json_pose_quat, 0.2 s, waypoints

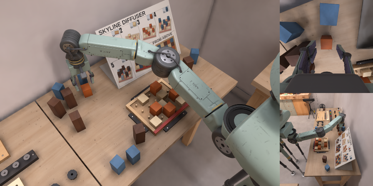R 830 266 947, 0 0 -100, -20 -98 0, 62. Base. Camera 168 457 1749, 46 -36 -81, -62 -79 0
{"arm": {"position": [0.830, 0.266, 0.947], "rotation": [0.002, -0.995, 0.099, -0.001], "gripper": 0.062}, "base": [0.000, 0.000, 0.000]}

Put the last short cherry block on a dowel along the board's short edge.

{"arm": {"position": [0.831, 0.267, 0.923], "rotation": [0.001, -0.995, 0.099, 0.000], "gripper": 0.050}}
